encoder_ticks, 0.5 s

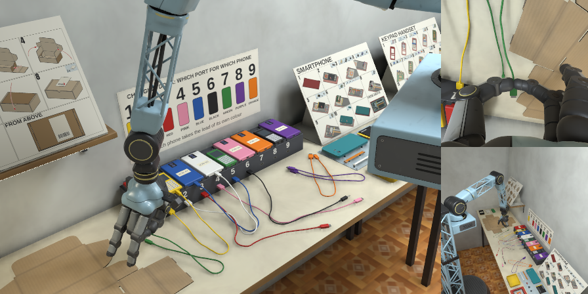R joints -10 69 6 93 -19 11 -60, 733 181 72, 11 5 -99, 0 100 5, 0, tips 0 -12 158, 30 98 175, 0 7 161, -30 105 172. Torso joints 793. Base. Camera 17 808 822, 52 -71 -48, -83 -55 -8
1931,2834,2111,3110,1835,2176,1367,0,0,-12,158,30,98,175,0,7,161,-30,105,172,793,0,0,2048

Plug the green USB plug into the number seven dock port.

1960,2667,2104,3312,1841,2145,1390,0,0,-2,152,30,97,176,0,-9,151,-30,108,169,793,0,0,2048
